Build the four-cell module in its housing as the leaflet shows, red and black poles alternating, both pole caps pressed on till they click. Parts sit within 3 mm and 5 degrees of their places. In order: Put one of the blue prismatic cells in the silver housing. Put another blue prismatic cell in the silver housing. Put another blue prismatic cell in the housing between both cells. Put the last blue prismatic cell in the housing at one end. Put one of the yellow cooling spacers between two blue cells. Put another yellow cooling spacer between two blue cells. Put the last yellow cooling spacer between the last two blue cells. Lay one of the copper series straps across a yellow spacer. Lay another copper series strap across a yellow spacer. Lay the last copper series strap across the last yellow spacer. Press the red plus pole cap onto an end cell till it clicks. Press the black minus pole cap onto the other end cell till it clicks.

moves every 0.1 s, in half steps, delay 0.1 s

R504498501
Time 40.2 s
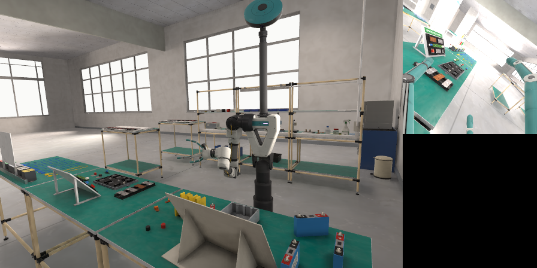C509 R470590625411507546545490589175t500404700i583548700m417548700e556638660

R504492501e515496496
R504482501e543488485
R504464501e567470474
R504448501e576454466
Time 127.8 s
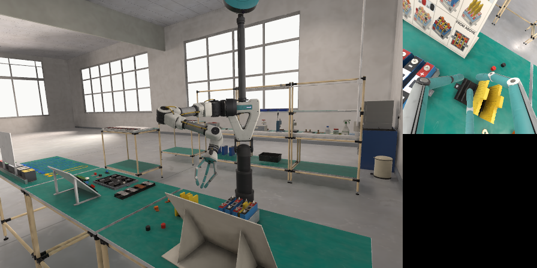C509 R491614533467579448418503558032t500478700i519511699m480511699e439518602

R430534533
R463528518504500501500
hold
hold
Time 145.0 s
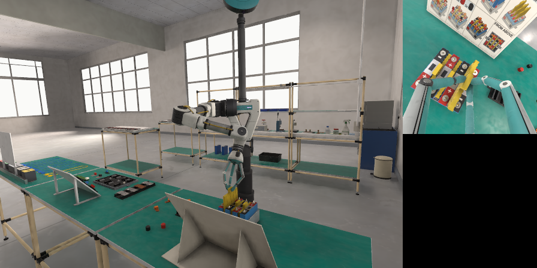C509 R533616519472585455417501555006t500484699i504504698m494503697e473520564

R500514498
R498512498
R500512498
R503514505495500503500
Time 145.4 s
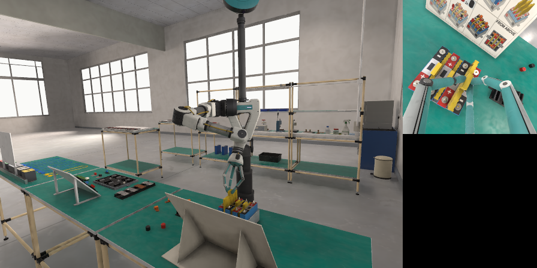C509 R532619519471585455417501555006t500484699i504504698m494503697e473521564

R509516510493500505500
R510512512493500505500
hold
hold
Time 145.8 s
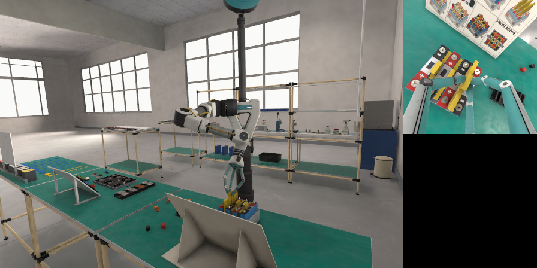C509 R533621520470583453417501555006t500484699i504504698m494503697e475523562

R502498502
hold
hold
R502518500
R502540500
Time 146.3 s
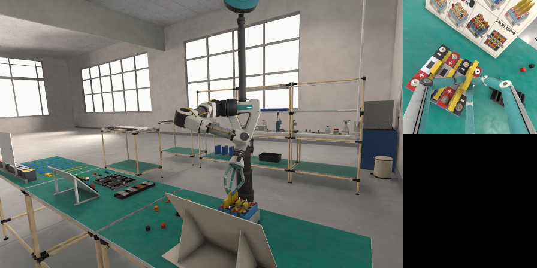C509 R533622520469583453417501555006t500484699i504504698m494503697e475523562

R502556502
R504556503t500518494i492490495m505492497
R504538503t500506498i498495498m501496499
Rt500499500i501500500m499500500
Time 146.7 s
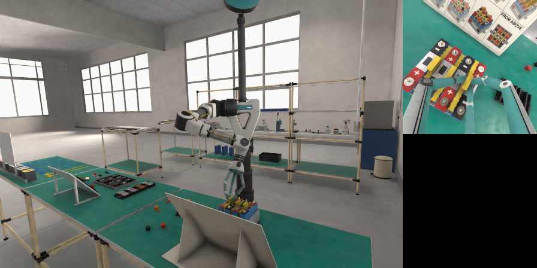C509 R533631520469583453417501555007t500484699i505505698m494504697e477529562

Rt500498500i501500500m499500500
Rt500498500i502500500m498500500
Rt500498500i502500500m497500500
Rt500497500i504501500m496501500
Rm496501500
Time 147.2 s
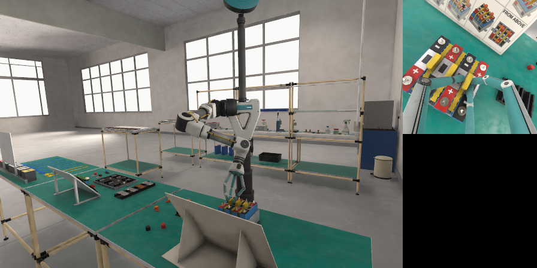C509 R533631520469583453417501555013t500480699i507506698m491505697e477529562

Rt500501500
Rt500503500m496501501
Ri499500500
hold
hold
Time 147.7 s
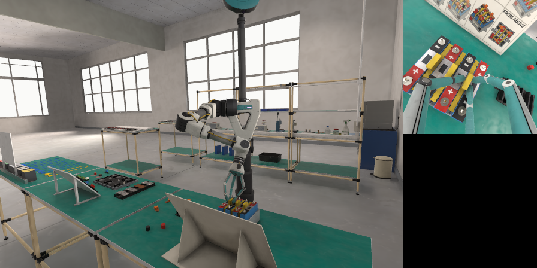C509 R533631520470583453417501555014t500482699i509506698m490506697e477529562

Rm496501501
hold
R502500502
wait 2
R502476502m496501502
R499450506t500499500i502501500m494502502
R480430523497494504500t500497500i509504501m490505503
R457428550493486507500t500496500i510504501m494504501
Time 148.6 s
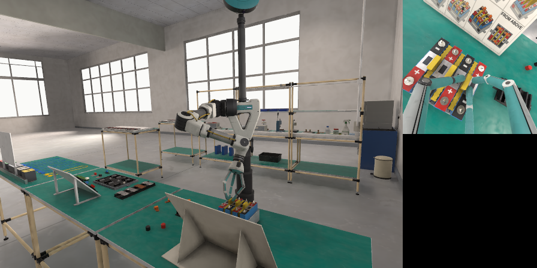C509 R532626520470583452416501555021t500480699i511508698m484508699e475526563

R428452580488474514500e425458549
R409480601483466519500m500501500e417470560
R395506611486460524500i501501500e416478567
R393518612494456525500
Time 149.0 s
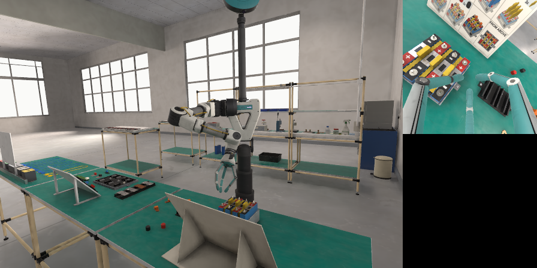C509 R519620533471576441409497540031t500478699i519511699m481511699e463520571

R396522607510454524500
R398524603527454521500e384464637
R404524594542456515500e373466680
R411526587551458508500e375476711
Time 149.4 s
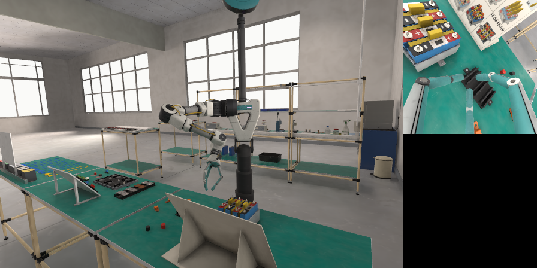C509 R502625550477579443403483515031t500478699i519511699m481511699e446515590

R417526576559460501500e399482711
R424528567562462494500e428494695
R429528561565464488500e450506668
R430530556563466486500e471518631
